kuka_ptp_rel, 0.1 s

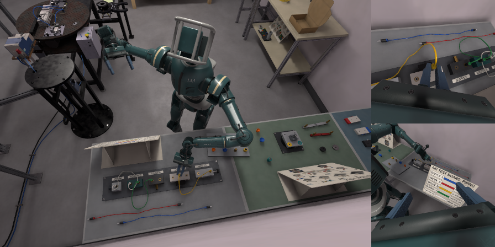R joints 62 79 -8 116 -49 87 -36, 330 -262 1361, 35 74 -58, 93 -19 32, 110. L joints 84 58 -101 114 37 -69 90, 536 283 1007, 64 18 -74, 31 -95 4, 12. Torso joints 481. Base. Camera 744 440 2099, -41 -26 -88, -58 81 3

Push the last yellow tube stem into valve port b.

R: PTP_REL {A1 0.21, A2 -0.08, A3 -0.07, A4 -0.06, A5 -0.01, A6 0.11, A7 0.09}
L: PTP_REL {A1 -0.25, A2 -0.63, A3 -2.11, A4 -0.30, A5 -2.73, A6 1.01, A7 1.52}
L: GRIP(0.2)
